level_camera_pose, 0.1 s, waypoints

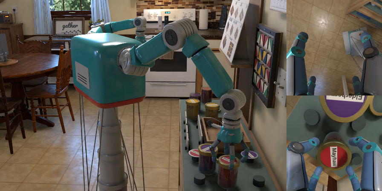R 285 576 987, 0 100 0, 100 0 -9, 82, tips 0 -48 123, 47 0 123, 0 47 123, -48 0 123. L -25 431 2066, 0 100 0, 88 0 -48, 126, tips 0 73 123, 73 0 123, 0 -73 123, -73 0 123. Base. Camera 687, -1 32 95, 100 2 0
R571644497500600500600500491082t500500500i500500500m500500500r500500500 L494608766500600500588500452126t500500500i500500500m500500500r500500500 B500500500

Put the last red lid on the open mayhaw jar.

R571637499500600500600500491082m500501500 L494608766500600500587500451126 B500500501
